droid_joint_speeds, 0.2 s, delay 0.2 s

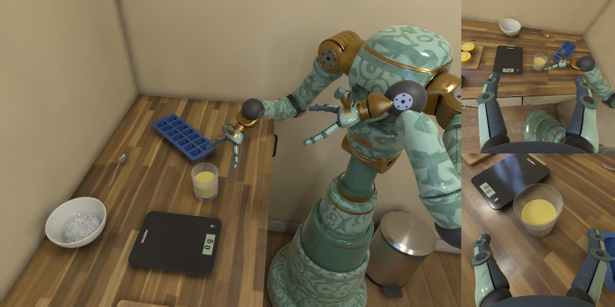R joints -4 27 6 125 26 -68 96, 395 -243 111, 76 8 -64, 10 -99 0, 83, tips 0 -60 90, 0 59 91. L joints 64 34 -34 135 -109 83 -54, 339 6 364, 46 -71 -53, -78 -61 14, 83, tips 0 50 96, 0 -49 97. Torso joints 511. Camera 778 318 757, -44 -59 -68, -80 60 0

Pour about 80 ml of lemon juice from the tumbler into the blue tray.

[0.11, -0.05, -0.10, -0.20, -0.06, 0.10, -0.04, 0.00, 0.000, 0.020, 0.010, 0.000, -0.015, 0.010, 0.00, 0.00, 0.00, 0.00, 0.00, 0.00, 0.00, 0.00, 0.000, 0.000, 0.000, 0.000, 0.000, 0.000, 0.000]
